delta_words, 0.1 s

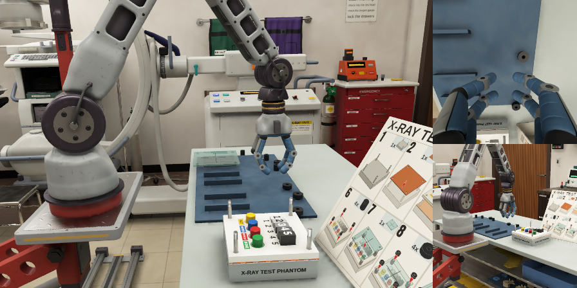R 148 311 897, 2 100 -1, 100 -2 5, 27, tips 19 -21 146, 18 22 147, -18 21 146, -18 -21 147. Base. Camera 405, -1 26 97, 100 3 0

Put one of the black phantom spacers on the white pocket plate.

R right 16 down 8 away 68 tipaway 1 open 1t500499500i500500500m500500500r500500500 B500500500
